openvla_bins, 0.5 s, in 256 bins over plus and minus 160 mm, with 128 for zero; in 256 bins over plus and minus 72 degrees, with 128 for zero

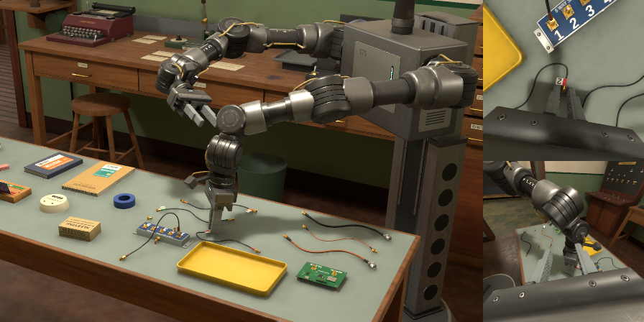R -90 -104 1733, 54 62 -57, -73 0 -69, 44. L -72 170 1703, -15 92 36, -27 -39 88, 14. Camera 849, 2 -92 -40

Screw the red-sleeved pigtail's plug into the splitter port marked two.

128 128 128 128 128 128 103 128 128 128 128 128 128 1
